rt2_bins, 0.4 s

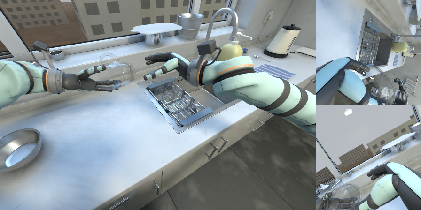R 513 26 309, -2 97 -24, 100 3 3, 76, tips 12 -5 105, 18 83 105, 3 84 105. L 514 138 281, 7 -97 25, -45 19 87, 68, tips 12 -1 105, 18 -83 106, 3 -80 106. Base. Head 0 32. Camera 197 1 474, 72 0 -70, 0 -100 0

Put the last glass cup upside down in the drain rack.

0 128 134 126 130 128 128 15 128 128 128 128 128 128 128 128 128 128 128 128 128 128 128 87 128 128 128 128 128 128 128 128 128 128 128 128 128 128
